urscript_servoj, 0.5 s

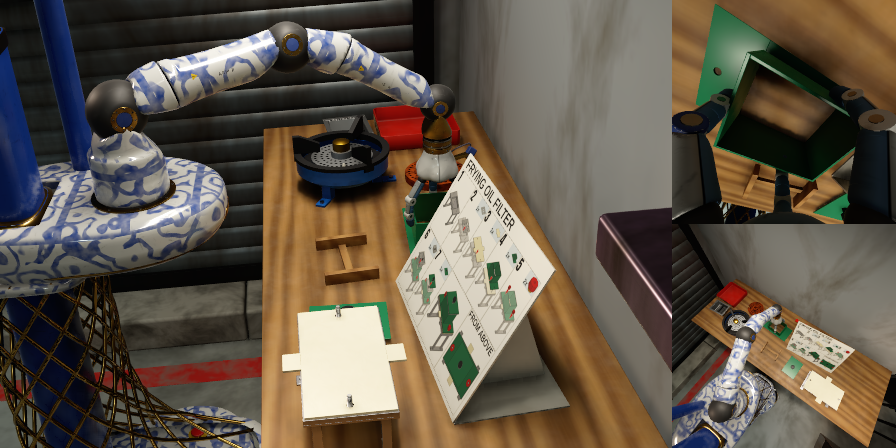R joints -22 75 -23 52 27 58 93, 663 134 54, -1 1 -100, -5 -100 -1, 113, tips 0 -65 149, 58 30 148, -57 29 147. Torso joints 593. Base. Camera 391 -1473 939, 3 87 -49, 100 -7 -6
servoj([-0.3842, 1.3024, -0.4039, 0.9026, 0.4756, 1.0202, 1.6266])
rq_move(52)
set_thumb([0.000, -0.065, 0.149])
set_index([0.058, 0.030, 0.148])
set_middle([-0.057, 0.029, 0.147])
set_torso([0.593])
set_base([0.000, 0.000, 0.0000])

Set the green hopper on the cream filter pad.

servoj([-0.3975, 1.2114, -0.4125, 0.9663, 0.4629, 1.0505, 1.6203])
rq_move(78)
set_thumb([0.000, -0.037, 0.148])
set_index([0.008, 0.010, 0.139])
set_middle([-0.007, 0.009, 0.137])
set_base([0.000, 0.000, 0.0001])
